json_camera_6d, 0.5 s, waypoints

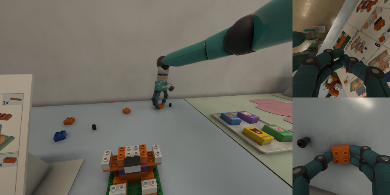R 84 41 588, -2 93 37, -78 21 -59, 28, tips 0 -23 146, 12 22 147, -12 22 147. L -275 65 39, 0 92 38, -59 -31 75, 0, tips 0 5 144, 12 -3 146, -12 -3 146. Base. Head -38 23. Camera 292, 0 -92 -39
{"right": {"position": [0.084, 0.041, 0.588], "rotation": [0.624, 0.301, -0.721, -0.781, 0.213, -0.587], "gripper": 0.028, "thumb": [0.000, -0.023, 0.146], "index": [0.012, 0.022, 0.147], "middle": [-0.012, 0.022, 0.147]}, "left": {"position": [-0.275, 0.065, 0.039], "rotation": [-0.808, 0.229, -0.543, -0.589, -0.306, 0.748], "gripper": 0.000, "thumb": [0.000, 0.005, 0.144], "index": [0.012, -0.003, 0.146], "middle": [-0.012, -0.003, 0.146]}, "base": [0.000, 0.000, 0.000], "head": [-0.669, 0.399]}

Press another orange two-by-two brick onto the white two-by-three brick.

{"right": {"position": [0.084, 0.041, 0.588], "rotation": [0.624, 0.300, -0.721, -0.781, 0.213, -0.587], "gripper": 0.010, "thumb": [0.000, 0.011, 0.128], "index": [0.012, -0.005, 0.135], "middle": [-0.012, -0.005, 0.135]}, "left": {"position": [-0.275, 0.065, 0.039], "rotation": [-0.808, 0.229, -0.543, -0.589, -0.306, 0.748], "gripper": 0.000, "thumb": [0.000, 0.004, 0.144], "index": [0.012, -0.002, 0.146], "middle": [-0.012, -0.002, 0.146]}, "base": [0.000, 0.000, 0.000], "head": [-0.668, 0.399]}
